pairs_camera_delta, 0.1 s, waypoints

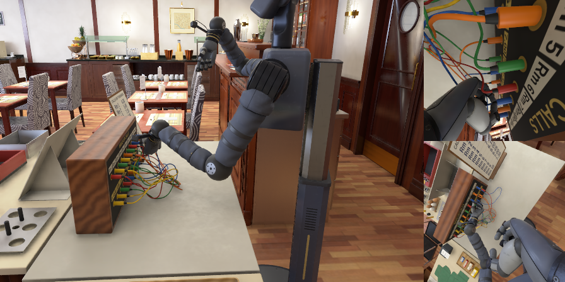R -57 -323 1358, -23 66 -71, -22 68 70, 11, tips 17 29 106, 17 66 108, 6 43 74, -10 41 66, -21 39 59. L -320 6 1433, -59 -24 77, -8 -93 -36, 0, tips 16 -38 105, 19 -52 107, 6 -45 63, -10 -43 56, -23 -42 51. Camera 635, 1 -95 -31

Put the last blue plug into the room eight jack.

R: position x=-3 y=+1 z=+0 rotation rx=+0.0 ry=+0.0 rz=-0.2 grip=+1 thumb thumb_x=+0 thumb_y=+0 thumb_z=+0 index index_x=+0 index_y=+1 index_z=+0 middle middle_x=+0 middle_y=+1 middle_z=-1 ring ring_x=+0 ring_y=+0 ring_z=+0 little little_x=+1 little_y=+0 little_z=+0 | L: position x=-9 y=-1 z=-3 rotation rx=+0.2 ry=-0.2 rz=-0.2 grip=+1 thumb thumb_x=+3 thumb_y=-16 thumb_z=-10 index index_x=+3 index_y=+16 index_z=-11 middle middle_x=+0 middle_y=+0 middle_z=+0 ring ring_x=+0 ring_y=+0 ring_z=+0 little little_x=+1 little_y=+1 little_z=+0
